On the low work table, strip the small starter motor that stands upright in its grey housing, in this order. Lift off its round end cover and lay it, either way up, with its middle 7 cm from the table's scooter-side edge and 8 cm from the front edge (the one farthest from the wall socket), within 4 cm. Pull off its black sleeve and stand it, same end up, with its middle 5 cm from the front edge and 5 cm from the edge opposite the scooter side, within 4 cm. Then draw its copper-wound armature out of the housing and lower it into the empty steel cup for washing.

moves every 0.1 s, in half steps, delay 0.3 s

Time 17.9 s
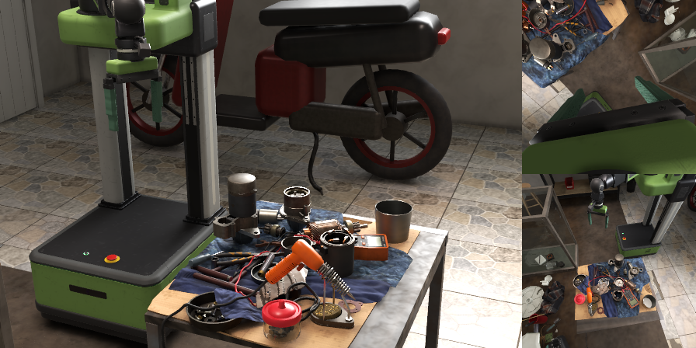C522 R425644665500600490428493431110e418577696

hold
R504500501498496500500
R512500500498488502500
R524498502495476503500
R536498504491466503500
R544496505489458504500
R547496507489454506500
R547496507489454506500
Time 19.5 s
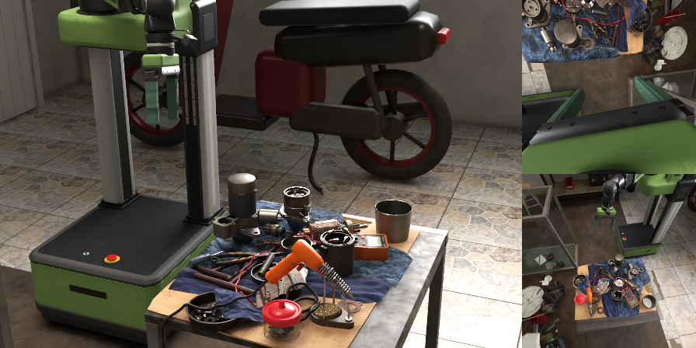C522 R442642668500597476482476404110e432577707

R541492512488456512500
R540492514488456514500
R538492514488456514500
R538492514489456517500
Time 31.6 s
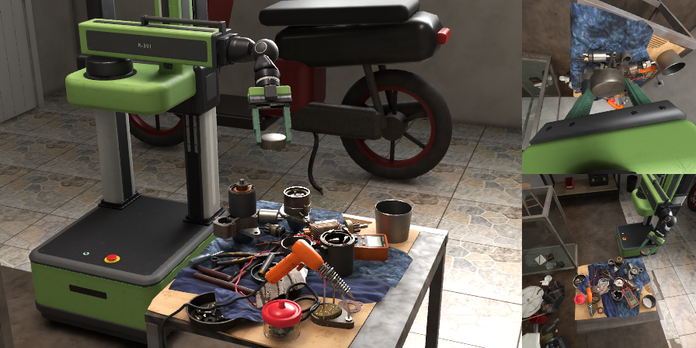C522 R505676717507574433599501511067e477626772

R500570500e501558492
R500570498e501558494
R500566500e501558496
R500566500e500558498
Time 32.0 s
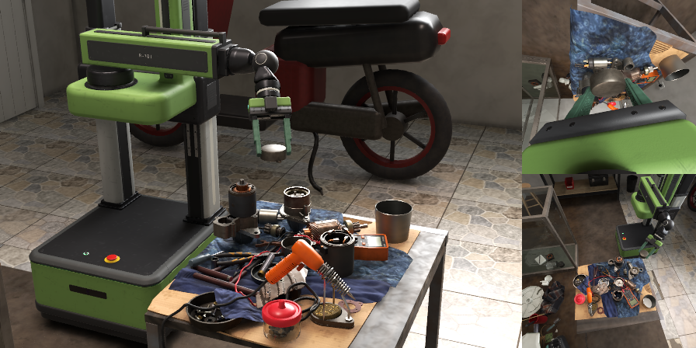C522 R505685717507575434599501512067e477635771

R500564500e500558500
R500562500e500558500
R500564500e500558500
R500564500e500558500
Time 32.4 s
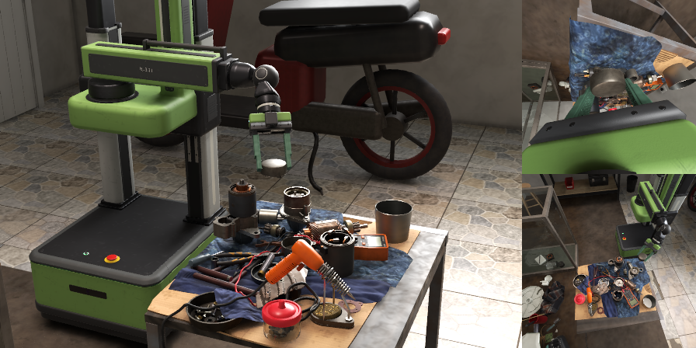C522 R505695716507575435599501512067e477645771

R500564500e500558500
R500564500e500558500
R500562500e498558500
R500560500e498558502
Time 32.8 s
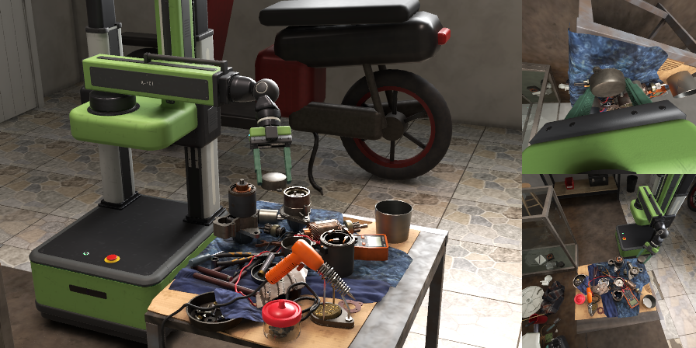C522 R505705716507575435599501512067e477655771

R500554500e497558504
R500542500e497548506
R500526500e497530504
hold
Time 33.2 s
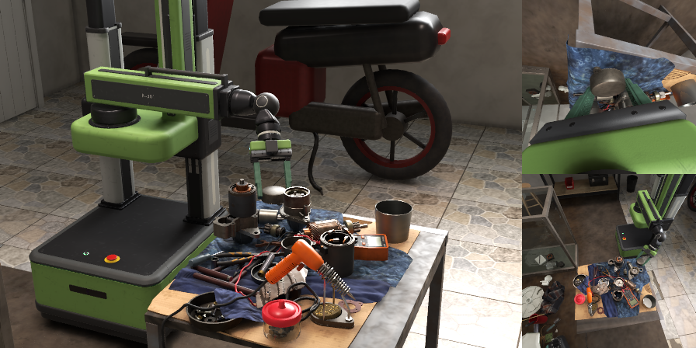C522 R505715716507575434599501512067e477665771

hold
hold
hold
R498504500502500498500
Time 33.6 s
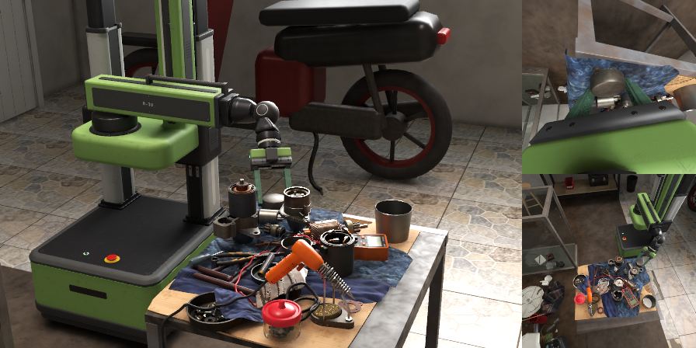C522 R505718716507574433599501512067e477669772

R498508500506500499500
R498510500506500499500
R500510498506500501512
hold
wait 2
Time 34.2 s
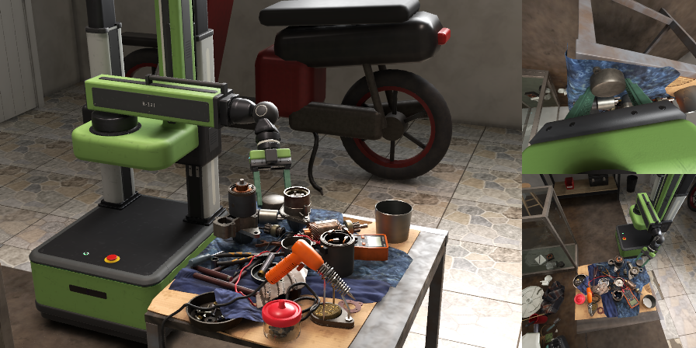C522 R505720716508576436599500512068e477669770

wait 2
R500498500
R500490500e500492502
R500476500e500476502
R500456500e498460502
R500438500e497448506
